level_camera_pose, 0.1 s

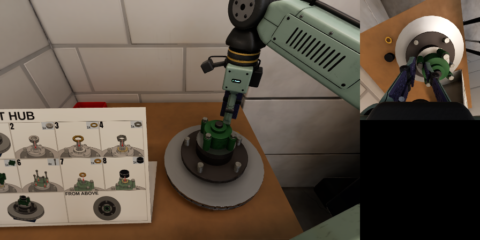R 131 281 354, 0 100 0, -36 0 -93, 21. Base. Camera 488, 0 65 76, 100 0 0
R533570338500600500464500407021 B500500500

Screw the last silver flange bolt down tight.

R533570338500600500510500401026
